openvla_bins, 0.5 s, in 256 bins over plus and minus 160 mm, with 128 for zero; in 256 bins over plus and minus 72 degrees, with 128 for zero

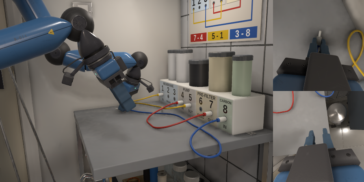R -25 32 593, 49 81 33, 34 17 -93, 26. L -60 73 1032, -31 89 34, 45 -18 88, 13. Camera 277, -4 -98 -18

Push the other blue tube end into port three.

128 128 128 128 128 128 71 152 86 117 131 184 139 0
